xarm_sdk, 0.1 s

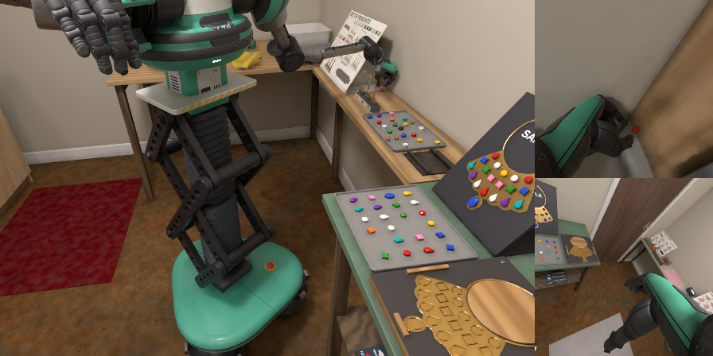R 342 -377 1241, 0 0 -100, 100 0 0, 96, tips 15 -12 123, 21 106 124, 4 106 125, -13 107 122, -28 104 102. L 122 824 835, -32 31 -89, -67 -74 -2, 9, tips 15 -30 124, 15 -64 125, 6 -43 75, -10 -40 66, -21 -39 59. Base. Camera 780 -553 1334, -59 59 -55, 73 69 -4
right.set_servo_cartesian([342.1, -377.2, 1240.7, -179.8, -0.1, 90.0])
right.set_gripper_position(850)
right.move_thumb(14.9, -12.0, 123.1)
right.move_index(21.1, 105.6, 124.2)
right.move_middle(3.9, 106.3, 125.3)
right.move_ring(-12.5, 106.7, 121.6)
right.move_little(-28.2, 104.4, 102.2)
left.set_servo_cartesian([121.7, 823.8, 834.7, -178.9, 26.8, -41.5])
left.set_gripper_position(77)
left.move_thumb(14.6, -29.8, 124.1)
left.move_index(15.3, -63.8, 125.5)
left.move_middle(6.0, -43.4, 74.6)
left.move_ring(-9.7, -40.0, 65.9)
left.move_little(-21.1, -39.3, 59.2)
base.move(0.0, 0.0, 0.0)

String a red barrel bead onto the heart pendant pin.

left.set_servo_cartesian([121.9, 823.8, 834.7, -178.9, 26.8, -41.5])
left.move_index(14.7, -64.1, 125.5)
left.move_middle(5.9, -43.0, 73.8)
left.move_ring(-9.7, -39.9, 65.9)
left.move_little(-20.9, -39.2, 59.2)
base.move(0.2, 0.0, 0.0)
